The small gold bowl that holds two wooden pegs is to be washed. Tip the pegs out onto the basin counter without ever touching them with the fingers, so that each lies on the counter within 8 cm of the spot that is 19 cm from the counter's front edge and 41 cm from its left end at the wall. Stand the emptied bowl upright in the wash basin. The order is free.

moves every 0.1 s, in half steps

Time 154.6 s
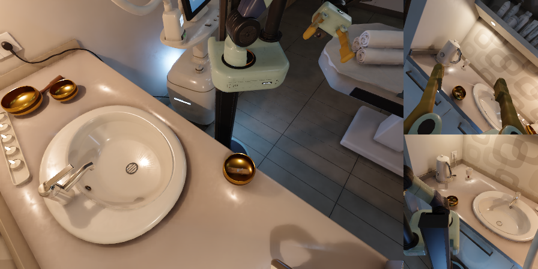C556 R574568357463507407414460531100e560529404

hold
R500506500
R500520500e500518500
R500536500e500536500
R500548500e500546500
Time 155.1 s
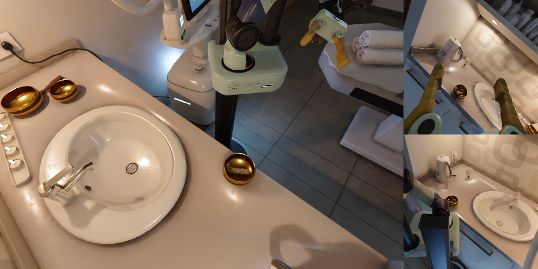C556 R574572358463507407414460531100e560533404

R500552500e504548501
R498548499e502544501
R498540499e498540499
R498530499e492536498
R500514500e492522498
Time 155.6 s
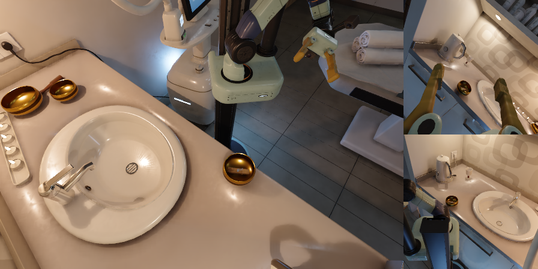C556 R574584357463507407414460531100e560545404

hold
hold
hold
hold
R489506495503502497500
R478514488506506491497
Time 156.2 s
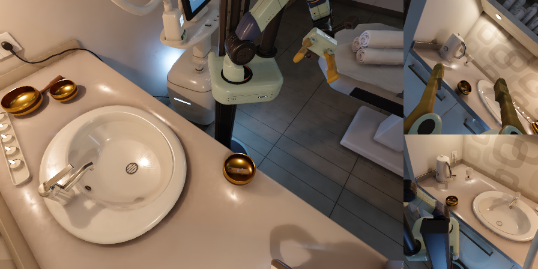C556 R574585357462508408414461532100e559545404

R461524477512512485500
R447532467516516478489
R438538462519520474500
R436540462520522472478
R435542464522520473500
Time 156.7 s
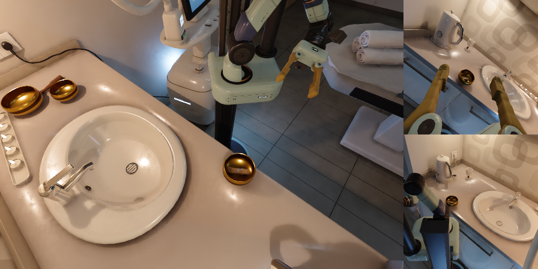C556 R560593349453529417412473540078e552540397

R435542464522520473487
R437542464522520473500
R437544464520520472487
R441542465520520472500
R444540468519520474489
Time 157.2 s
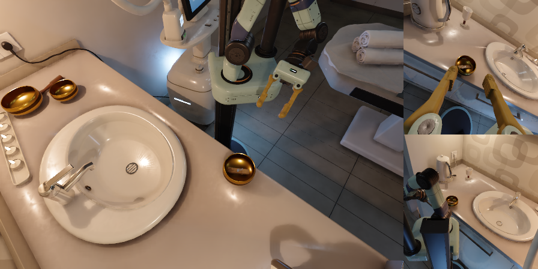C556 R543605339450556434416486552053e539537392

R448538469519518476500
R450538472516516478493
R453538473516516478500
R455538473516516478500
R454542471516516478500
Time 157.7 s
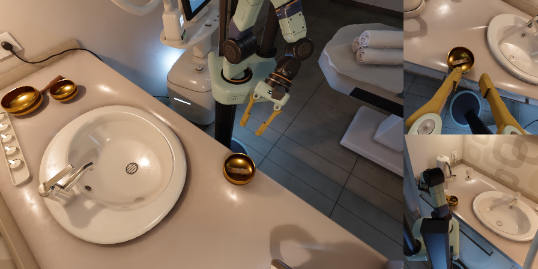C556 R530615331455576453423493563036e535536389

R454544471516516478500
R457550474516516478500
R461552475515516477500
R472542482511514482500
R484528489508508488500
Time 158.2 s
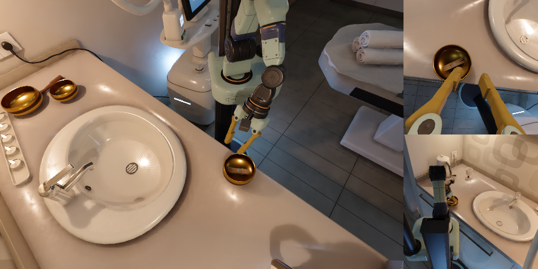C556 R520628325466589471432498574036e533539377

R495514496
hold
R500500500500500500500
hold
hold
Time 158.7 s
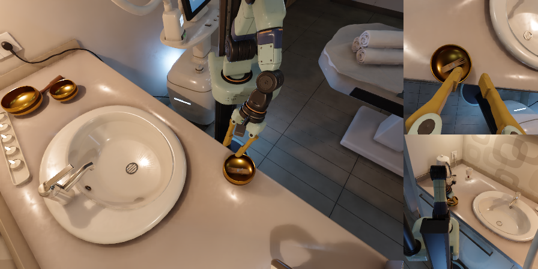C556 R519630324468591473433499574036e532540375

R498512499500500500491
R497526497
R493540494
R492548492499500502500
R492546492
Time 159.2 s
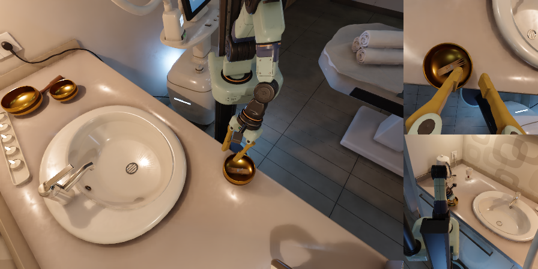C556 R518638323467591473433498575028e533543369

R495538495500500500500
R497524497
R498514499
R498506499
hold
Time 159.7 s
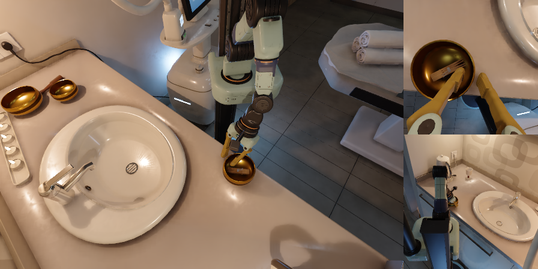C556 R517644322467591473434498575027e533547364

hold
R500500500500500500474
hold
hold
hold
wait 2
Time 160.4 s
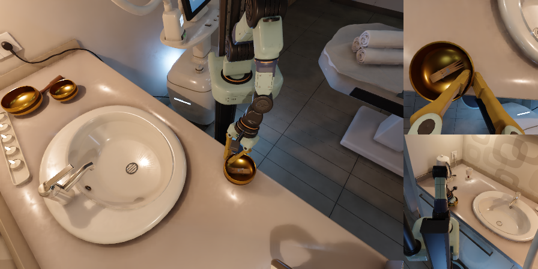C556 R517644322467591473434498575003e533547363

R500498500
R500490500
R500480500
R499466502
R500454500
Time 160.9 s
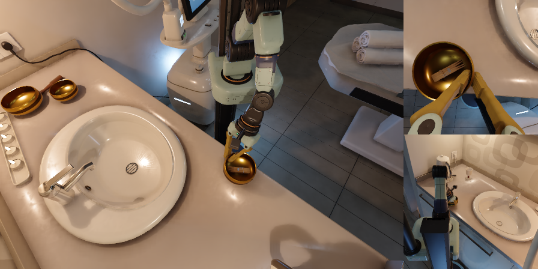C556 R517640322467591474433497575002e533545366

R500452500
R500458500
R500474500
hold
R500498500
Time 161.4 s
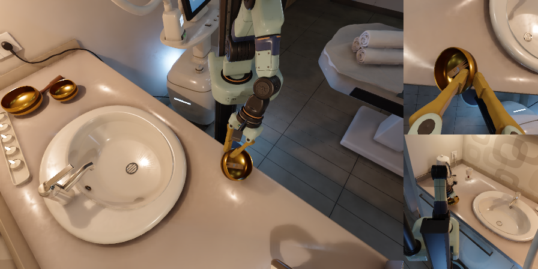C556 R517632322467591473433498575010e532541372

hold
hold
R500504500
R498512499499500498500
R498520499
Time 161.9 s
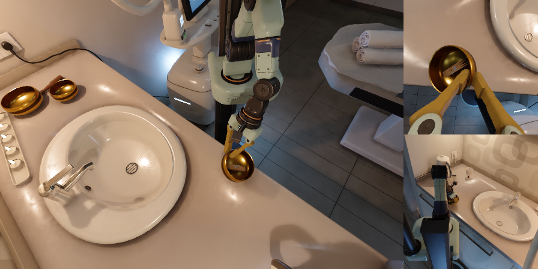C556 R517633322467591473433498575003e532542371

R500524500498500499500
R499526502
R502526501
R501522502
R501518502
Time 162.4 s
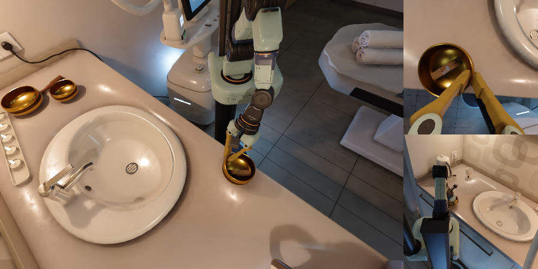C556 R517640322468591473434499575003e533545366

R500512500
R500508500500500500516
hold
hold
hold
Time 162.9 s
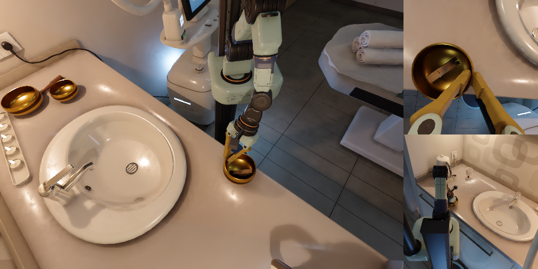C556 R516642322468591473434499575011e533546365

hold
hold
hold
hold
R499506498502500501500
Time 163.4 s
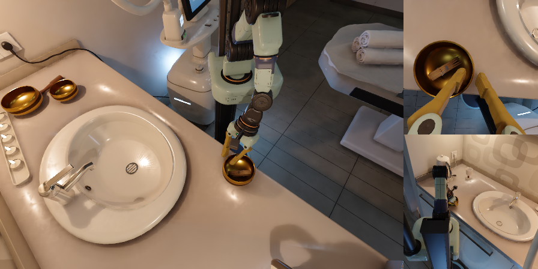C556 R517642322468591473434499575022e533546365

R497512497502500501478
hold
hold
hold
hold
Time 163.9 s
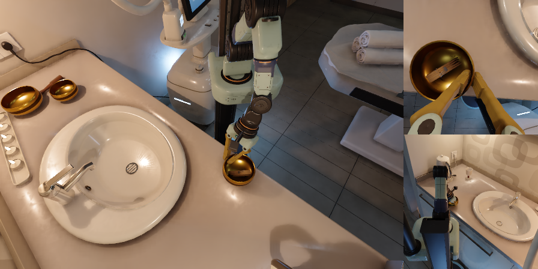C556 R516644322467591473434498575003e533547363

hold
R500498500
R500492500
R500480500
R500464500
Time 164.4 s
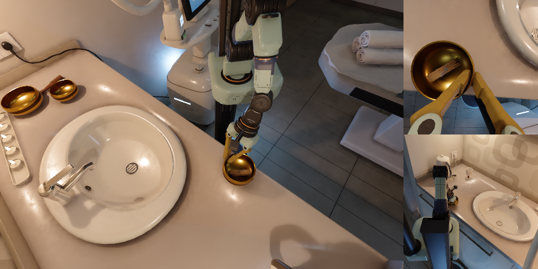C556 R516641322467591474433498575002e532546365

R500454500
R500450500
R500458500
R500474500
hold
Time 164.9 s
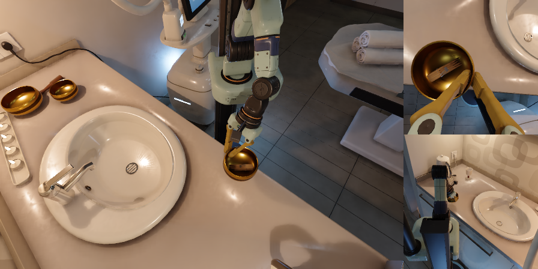C556 R516632322467591474433498575002e532541372

hold
hold
R496494493499496504500
R490488483497492510500
R479480470497486518500
